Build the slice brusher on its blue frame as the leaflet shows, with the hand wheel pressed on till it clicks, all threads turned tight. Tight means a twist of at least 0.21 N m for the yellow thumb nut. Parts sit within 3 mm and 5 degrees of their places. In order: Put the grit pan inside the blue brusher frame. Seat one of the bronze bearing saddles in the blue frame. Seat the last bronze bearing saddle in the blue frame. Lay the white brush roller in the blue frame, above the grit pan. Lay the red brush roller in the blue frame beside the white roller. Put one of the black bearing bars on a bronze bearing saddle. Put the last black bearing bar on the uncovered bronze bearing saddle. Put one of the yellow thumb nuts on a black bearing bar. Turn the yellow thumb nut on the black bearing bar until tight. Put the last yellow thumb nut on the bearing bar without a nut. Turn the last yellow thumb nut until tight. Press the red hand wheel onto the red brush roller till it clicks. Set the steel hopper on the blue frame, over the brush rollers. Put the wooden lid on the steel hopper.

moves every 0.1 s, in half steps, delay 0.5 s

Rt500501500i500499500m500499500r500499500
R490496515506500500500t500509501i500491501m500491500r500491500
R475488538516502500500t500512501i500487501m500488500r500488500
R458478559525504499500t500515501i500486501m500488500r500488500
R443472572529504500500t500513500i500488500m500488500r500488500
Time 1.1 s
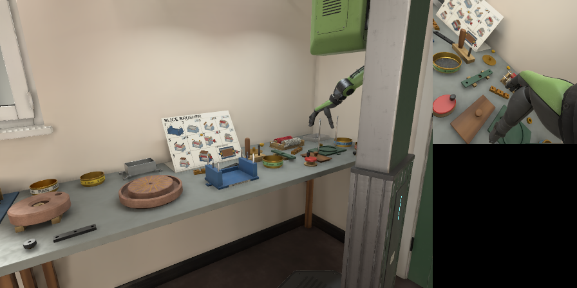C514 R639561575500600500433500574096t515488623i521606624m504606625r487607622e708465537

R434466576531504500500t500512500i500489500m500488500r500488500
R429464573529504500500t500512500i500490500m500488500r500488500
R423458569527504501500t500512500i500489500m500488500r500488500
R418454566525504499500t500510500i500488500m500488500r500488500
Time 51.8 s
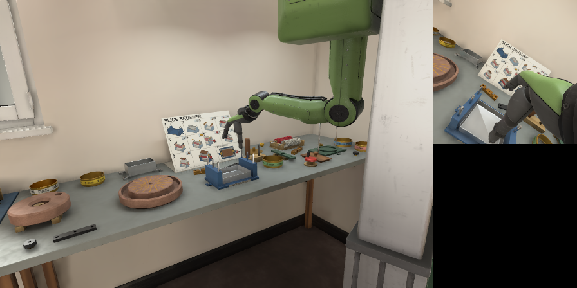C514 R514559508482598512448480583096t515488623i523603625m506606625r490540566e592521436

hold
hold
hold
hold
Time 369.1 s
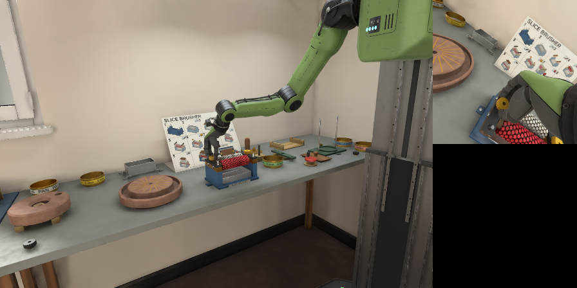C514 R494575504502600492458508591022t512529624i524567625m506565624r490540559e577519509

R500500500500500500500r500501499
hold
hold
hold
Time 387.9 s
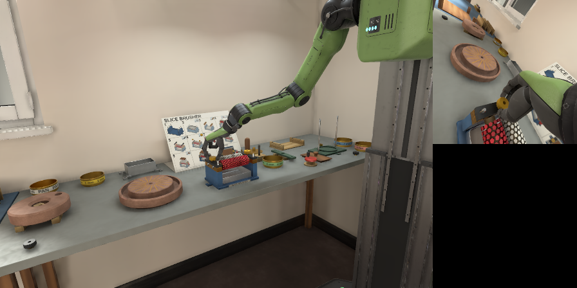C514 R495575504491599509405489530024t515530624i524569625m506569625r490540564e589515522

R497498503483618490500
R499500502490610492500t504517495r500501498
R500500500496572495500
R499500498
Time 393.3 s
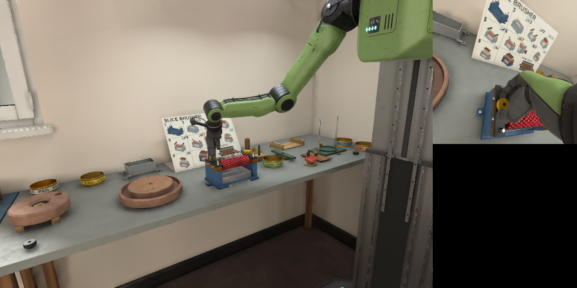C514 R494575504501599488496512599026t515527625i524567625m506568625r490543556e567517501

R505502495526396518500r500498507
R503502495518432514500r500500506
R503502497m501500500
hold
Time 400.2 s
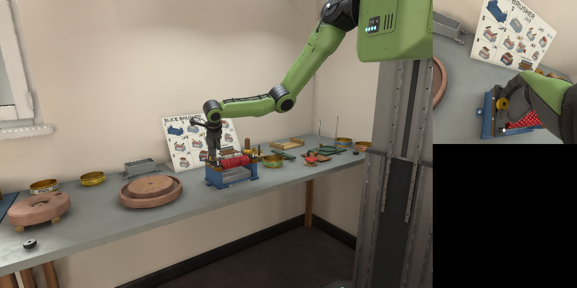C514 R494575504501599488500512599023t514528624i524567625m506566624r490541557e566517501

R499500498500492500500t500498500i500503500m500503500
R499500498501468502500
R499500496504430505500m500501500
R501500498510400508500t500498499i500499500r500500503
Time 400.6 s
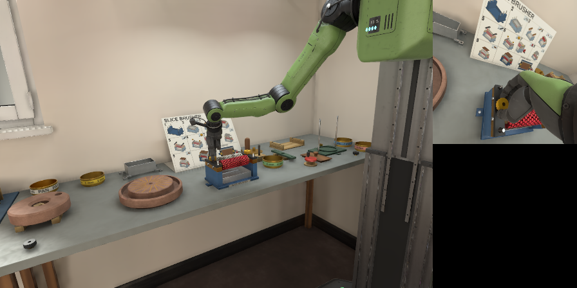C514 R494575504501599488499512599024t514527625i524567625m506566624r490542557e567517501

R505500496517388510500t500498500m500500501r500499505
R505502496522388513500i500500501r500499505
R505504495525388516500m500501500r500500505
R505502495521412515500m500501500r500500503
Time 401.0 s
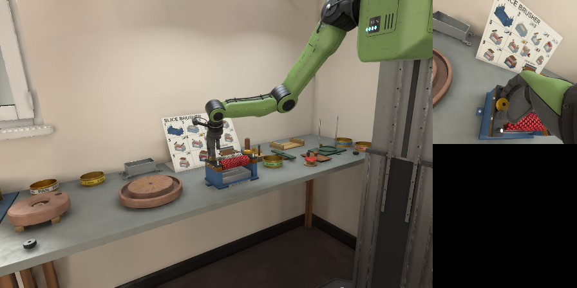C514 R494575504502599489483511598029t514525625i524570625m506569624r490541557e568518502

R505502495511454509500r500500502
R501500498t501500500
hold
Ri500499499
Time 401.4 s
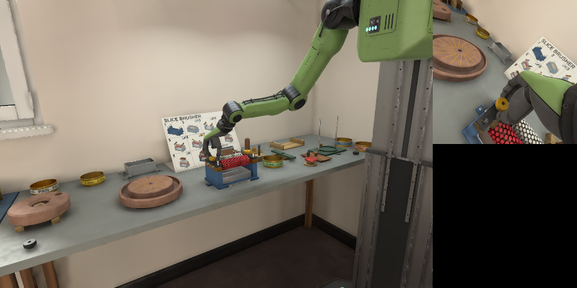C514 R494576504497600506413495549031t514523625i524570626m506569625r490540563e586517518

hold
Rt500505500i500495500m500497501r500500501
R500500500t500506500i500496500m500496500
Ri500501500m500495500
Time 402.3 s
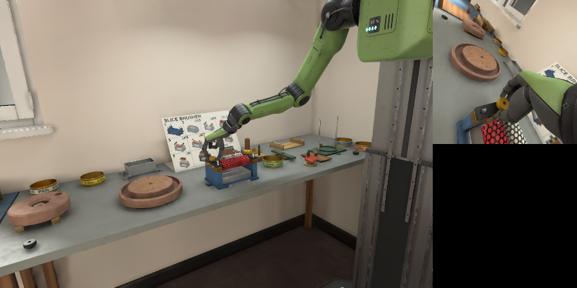C514 R495576504491599509405489530026t515527625i524568626m506568626r490540566e589515522

R495498504477588483500m500493498r500500497
R495498504475612484500t501512497r500500497
R495500504477618485500t501514496i499493498r500500497
R497498503483618490500t502517495m500494498r500500497
R498498501490610492500t502518494r500501497
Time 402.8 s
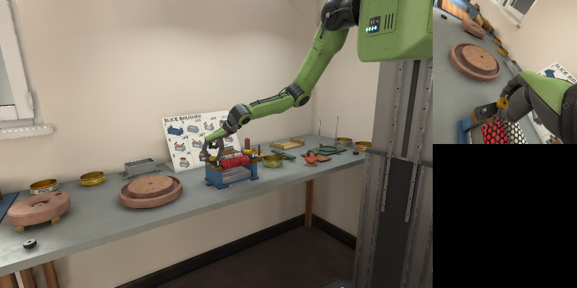C514 R495576504492599509406489532023t515530624i524568625m506567625r490541564e589515522

R500498500496570495500t503518494
R499498498499528496500r500501498
hold
hold
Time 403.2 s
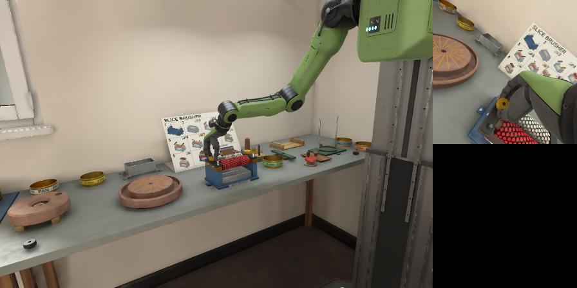C514 R494576504502600492459509591022t514528624i524566625m506565624r490540560e573518506

Ri498493498r499501499
hold
Rt501509497i499497499m500497499
R498500499501498502500t500501500i501500500m500500501r501499501
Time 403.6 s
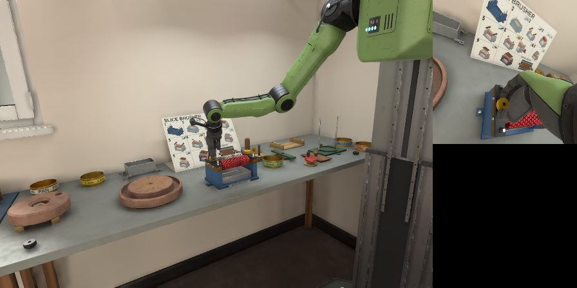C514 R494576504501599488499512599022t514529624i524566625m506565624r490541557e566517500

R498500499499494502500t500499500i501502500m500502500
R499500496500492500500t500498500i500503500m500503500
R499500498501468502500t500498499i500504500m500503499
R499502498505430505500t500498500i500501500m500502500
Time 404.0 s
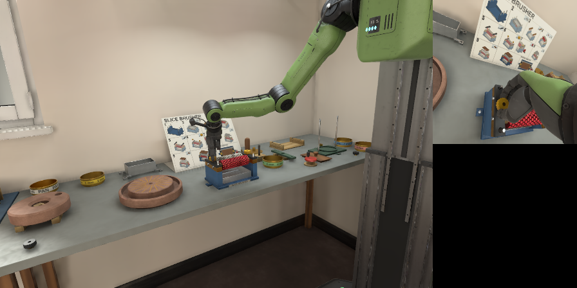C514 R494576504501599488499512599022t515528624i524566625m506565624r489543556e566517500

R503502497510400508500t500499500
R505500496517390508500t500499500m500499500
R505500495522388513500m500500501r500499504
R505502495525388516500i499501500r500499505
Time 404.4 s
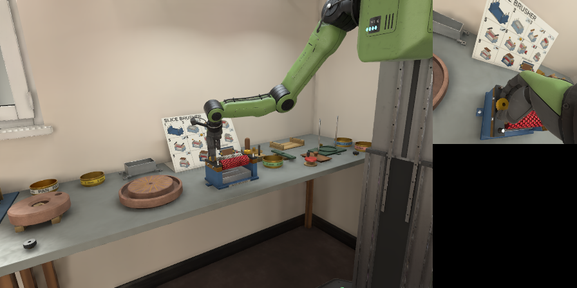C514 R494575504501599488494512599027t515526625i524568625m506568625r490542557e567517501

R505504495523412515500r500499506
R503502497511454509500m500501500r500500505
R501500498
hold
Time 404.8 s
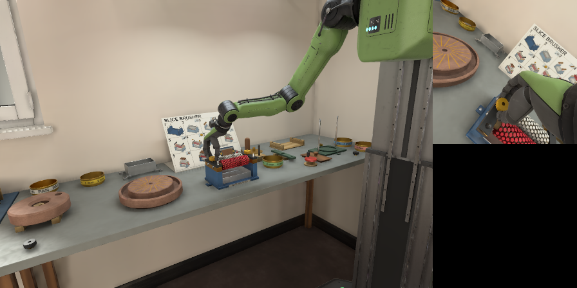C514 R494575504500600501424500566030t515524624i524569625m506569625r490541558e582518515

hold
hold
R500500500500500500500t500504500i500497500m500496500r500500501
Rt500505500i500496500m500495500
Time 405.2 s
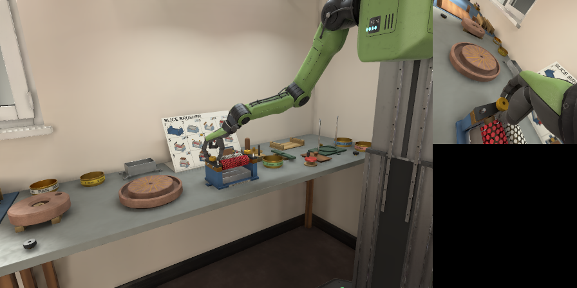C514 R495576504491599509405489530031t515524624i524570625m506569625r491540564e589515522

Rm500495500
Rt500504500i500502500m500501499
Rt501503499i500499500m500497499
Rt501510498i499495499m500494498r500500498
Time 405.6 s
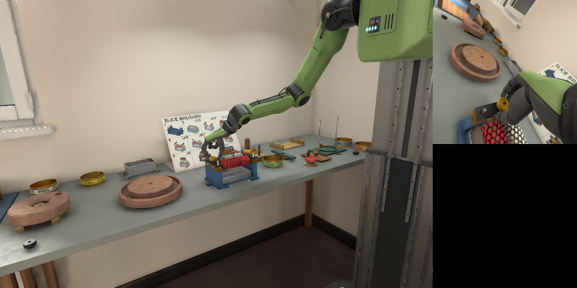C514 R495576504491599509405489530031t515524624i523570625m506570625r490541565e589515522

Rt502515496i499491498m500490497r500500497
Rt502515496
R500500500498508499500t501516495i499491498m500490497r500500497
R498498501487546491500r500500497
R494498502477588483500
R494498502475612484500t501513496i499493498m500492497r499500497
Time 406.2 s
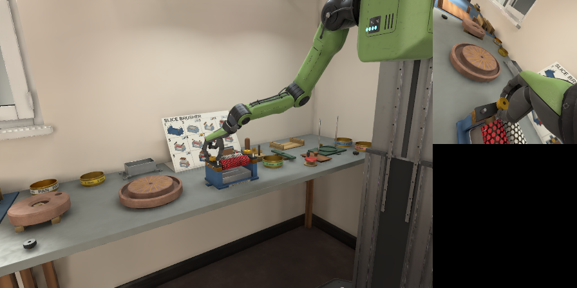C514 R495576504491599509405489530024t515529624i524568625m506567625r490541565e589515522

R497498503478618487500t502515495
R499498502483618490500t503517495m500492497r500501497
R500498500490610492500
R499498498496570493500r500501498
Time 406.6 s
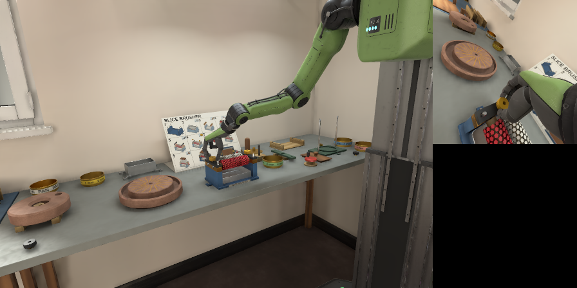C514 R494576504496600504413495549022t515529624i524567625m506566625r491541561e587516520

R499500498499528496500
hold
Rt503518495r500501499
Rt503513497i499497500m499495499
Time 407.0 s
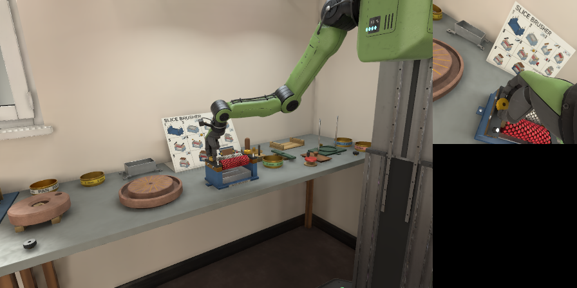C514 R494576504501599489478511597022t514528624i524565625m506565624r490541558e573518506

Rt502515496i499496500
Rt501508498i500498499m500497499
R499500498500498500500t499500500i500499500m501500500r500499500
R498500499500494500500t500498500i500501500m501501500
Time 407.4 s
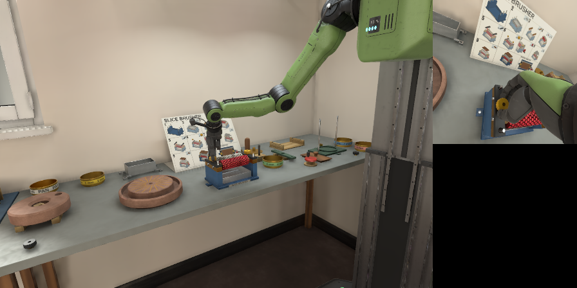C514 R494576504501599488499512599022t514528624i524565625m507565625r490542556e566517500

R497500497498492501500t500498500i500503500m500503500
R499500496501468502500
R501502496504430505500t500499500
R503502497510400508500i500499500
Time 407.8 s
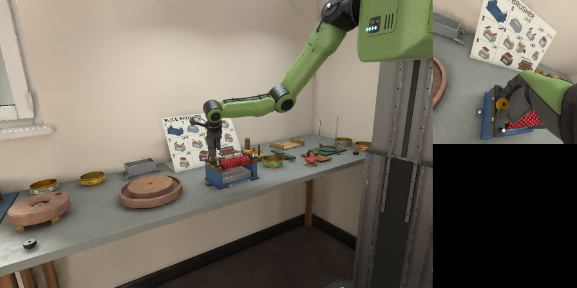C514 R494575504501599488499512599024t515527625i524566625m506565625r490543556e566517501

R503500497517390510500
R505500496522388513500t500499500r500500502
R505502495525388516500i499500500r500499504
R505504495523412515500
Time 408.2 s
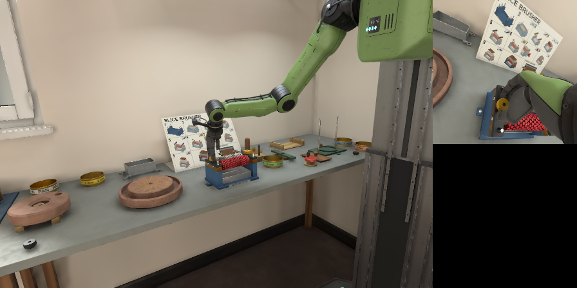C514 R494575504502599489482511598029t515525625i524569625m506568625r490542556e568518502

R503502497511454509500
R501500498i500499500
hold
hold
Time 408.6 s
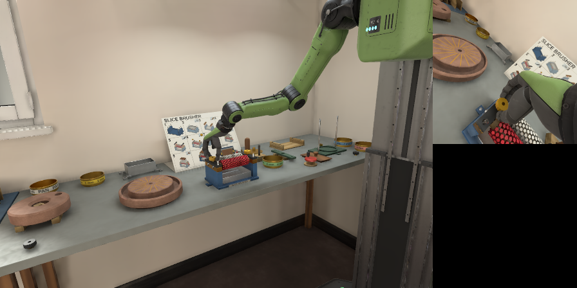C514 R494576504497600506413495549030t515524625i524568625m506568625r490542558e586517518

hold
Rt500505500i501500500m500497501r500499507
Rt500506500i500501500m500501501
Rt500506500m500501500r500500505
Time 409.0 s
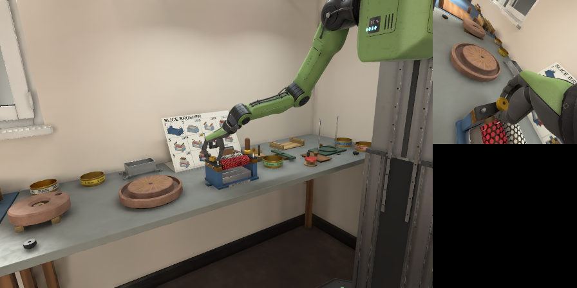C514 R494576504491599509405489529030t515524625i523569625m506569625r490541559e589515522

Rt500506499
Ri500497500m500495499
Rt501509497i500495499m500493498r500500497
R498500501498508499500t501510497i499494499m500493498
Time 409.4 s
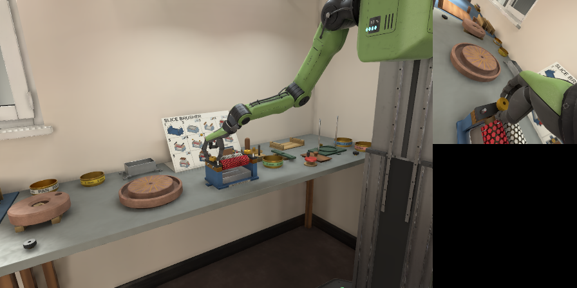C514 R494576504491599509405489530027t515527625i524569625m506568626r490540565e589515522

R496500501487546491500t502511497m500493498r500500497
R496498501477588483500t502512497r500500497
R494498502475612484500t502513496i499495499
R496498501478618487500t502515496i500494499r500500497
R497498503483618490500t502517495m499493498r500501497
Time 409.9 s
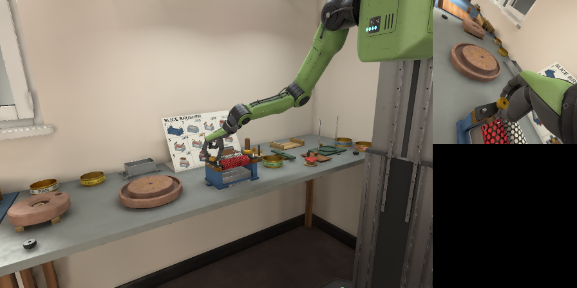C514 R495576504492599509406489532024t514529624i524568625m506568625r490540564e589515522

R498498501490610492500t502518494i499494498
R498498499496572495500r500501497
R498498499499530496500t503518494
Rr500501498
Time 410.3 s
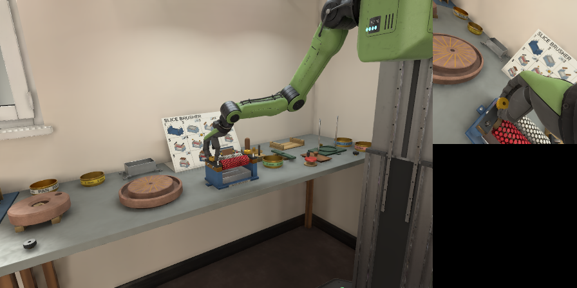C514 R494576504502600495440505580023t514529624i523568625m507567625r490540561e581518513

R500498500
Rt502514496i500495499m500495498
R498500499500498500500t500505499i500498500m500499500
R498500499500496500500t499499500i500501500m500501500r500499501
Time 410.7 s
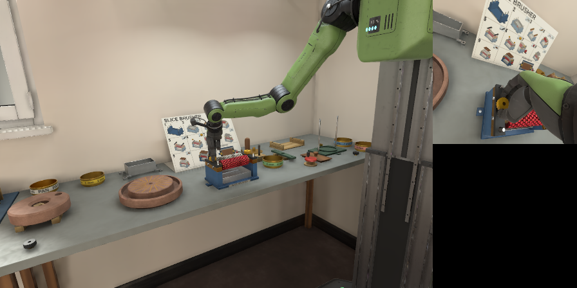C514 R494576504501599488499512599023t514529624i523567625m506566625r490542557e567517501

R499500498501494502500t500498500i500502500m500503500
R499500498501484502500t500498500i500503500m500503500
R499500498503450503500
R501500498508412506500i499500500m500500501
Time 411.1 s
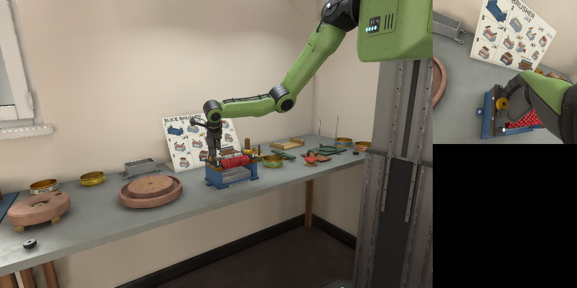C514 R494576504501599488499512599023t514528625i524567625m506566625r490542556e566517500

R505502496513392509500t500498500i500498500m500499500r500500502
R505502496519388509500m501500500r500499504
R505502495525388514500t501498500r500499505
R505502495526394518500m500501500r500499504
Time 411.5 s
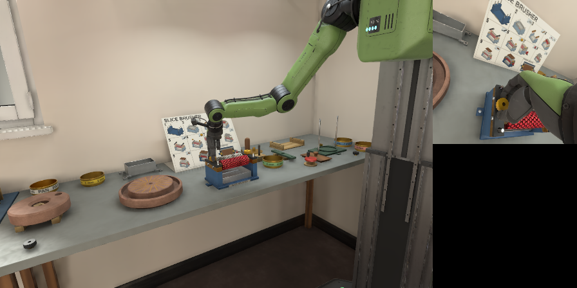C514 R494575504502599489483511598029t514526625i524570625m506569625r490541557e570518503

R505502495516432512500
R503502497506474507500r500500501
Ri500499500
R499502498500500500500
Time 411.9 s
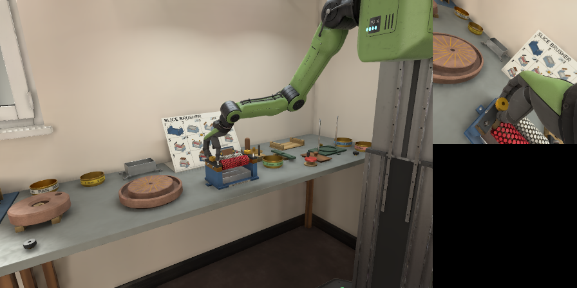C514 R494576504499600503418497557030t514524625i524569625m506569625r490540561e584517516

hold
R502500499
Rt500505499i500497500m501496500r500500503
Rt500506499i500499500
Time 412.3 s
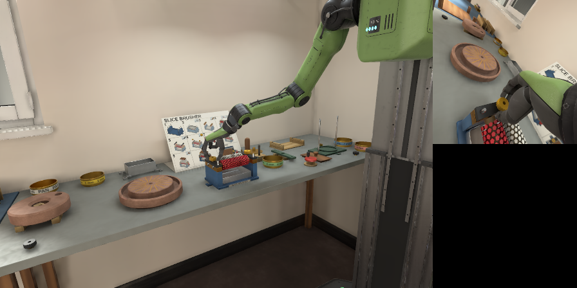C514 R495576504491599509405489530031t515524625i524569625m506570625r490540563e589515522

Rt500505500i500501500m501500500
Rt500503500m500501500
Rt500501500i500498500m499497499
Rt501506498i499494499m499493498r500500498
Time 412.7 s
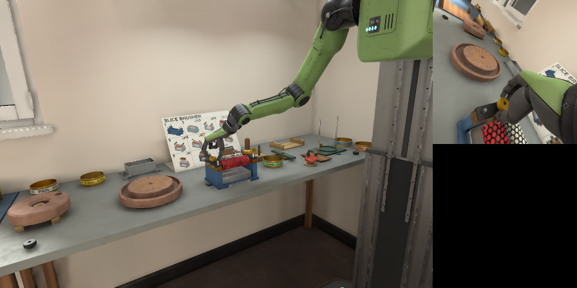C514 R495576504491599509405489529030t515524625i524569625m506570625r490540563e589515522

Rt501512496i499491498m499490497r500500497
R500500500t501514496i499491498m500490497
R500498500498508499500t501509498i499495499m500494498r500500497
R499498502487546491500r500500497
R495498504477590483500
R495498504475614484500t500509498r500501497
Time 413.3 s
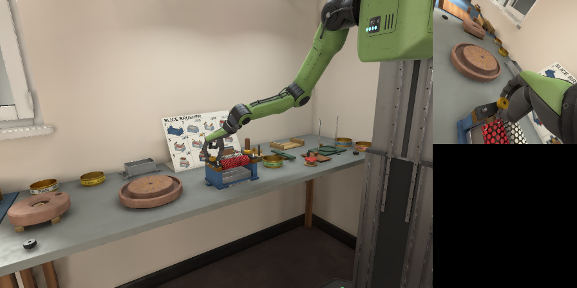C514 R495576504491599509405489530024t515529624i524569625m506568625r490540565e589515522

R497498503478616487500
R499498504483616490500t501512496i499495499r500501497
R501498502490610492500t501514496m500495499
R500498500496570493500t501513496m500496499r500501498
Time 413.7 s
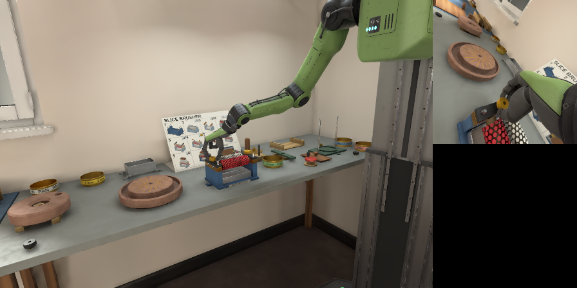C514 R495576504494600506409492541023t516530624i524568625m506567625r490540561e587516520

R500498500499528496500t501511497i500497500m500497500
Ri500497499r500501499
Rr500501499
Rt501508498m500497499
